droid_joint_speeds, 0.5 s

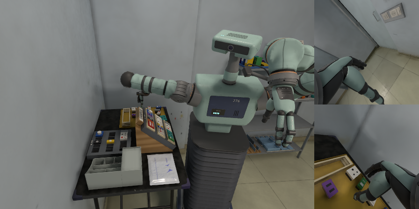R joints -35 97 -110 111 119 61 88, -308 -543 105, 8 -13 -99, -87 -49 -1, 55, tips 13 6 104, 18 73 106, 3 73 106. L joints 135 40 -83 74 127 -105 97, 534 -7 502, 0 0 -100, -100 0 0, 81, tips 13 10 103, 18 -89 104, 3 -90 105. Torso joints 221. Base. Camera 956 -258 783, -88 -10 -47, -12 99 1

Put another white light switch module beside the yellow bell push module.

[-0.06, -0.49, 0.05, -0.26, 0.23, -0.05, 0.27, 0.32, 0.000, 0.000, 0.000, 0.000, 0.000, 0.000, 0.000, 0.000, 0.000, 0.00, -0.01, 0.00, -0.01, 0.00, 0.00, 0.00, 0.00, 0.000, 0.000, 0.000, 0.000, 0.000, 0.000, 0.000, 0.000, 0.000, 0.000, 0.000, 0.000, 0.000]
